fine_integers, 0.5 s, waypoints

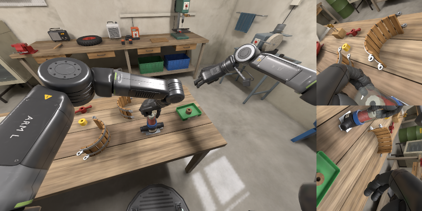R 592 -307 238, 54 -8 -84, -9 98 -15, 50, tips 15 14 124, 24 79 125, 6 79 125, -10 40 66, -22 39 60. L 464 -1 147, 0 0 -100, -40 -92 0, 47, tips 15 -16 124, 24 -78 125, 6 -77 125, -10 -42 56, -22 -42 51. Base. Head -4 42. Camera 105 -9 584, 70 -6 -72, -8 -100 0
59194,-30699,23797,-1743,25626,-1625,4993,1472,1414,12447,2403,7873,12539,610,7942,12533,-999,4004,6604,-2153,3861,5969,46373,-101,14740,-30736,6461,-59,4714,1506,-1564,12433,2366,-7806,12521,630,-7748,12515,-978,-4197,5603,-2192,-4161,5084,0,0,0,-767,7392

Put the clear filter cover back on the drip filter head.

59161,-30673,23812,-1746,25623,-1630,5043,1488,1365,12445,2400,7878,12537,606,7947,12529,-1005,4003,6593,-2106,3911,5931,46440,-78,14390,-30010,9285,-70,3223,1685,-4429,11727,2285,-6248,12232,630,-6307,12119,-1078,-4297,5603,-2161,-4162,5075,-8,0,0,-770,7386
